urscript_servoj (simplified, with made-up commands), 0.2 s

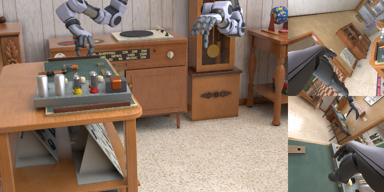R joints 16 26 97 67 -96 -80, 496 -295 145, 21 7 -98, -1 100 7, 48, tips 15 15 124, 23 79 125, 5 78 125, -11 40 66, -27 38 59. L joints -17 4 135 0 -44 0, 455 281 250, 59 4 -80, -80 5 -59, 96, tips 15 12 123, 26 -105 124, 5 -106 125, -16 -106 122, -40 -102 103. Torso joints 609. Base. Camera 2042 997 573, -81 -50 -31, -52 85 -2
right: servoj([0.2858, 0.4464, 1.6997, 1.1759, -1.6717, -1.3940])
right: rq_move(127)
right: set_thumb([0.015, 0.015, 0.124])
right: set_index([0.023, 0.079, 0.125])
right: set_middle([0.005, 0.078, 0.125])
right: set_ring([-0.011, 0.040, 0.066])
right: set_little([-0.027, 0.038, 0.059])
left: servoj([-0.3006, 0.0646, 2.3592, 0.0020, -0.7767, 0.0018])
left: rq_move(0)
left: set_thumb([0.015, 0.012, 0.123])
left: set_index([0.026, -0.105, 0.124])
left: set_middle([0.005, -0.106, 0.125])
left: set_ring([-0.016, -0.106, 0.122])
left: set_little([-0.040, -0.102, 0.103])
set_torso([0.609])
set_base([0.000, 0.000, 0.0000])

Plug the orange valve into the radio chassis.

right: servoj([0.2073, 0.6228, 1.6683, 1.3442, -1.5467, -1.2020])
right: rq_move(126)
right: set_little([-0.027, 0.038, 0.060])
left: servoj([-0.2991, 0.0586, 2.3584, -0.0015, -0.7774, -0.0034])
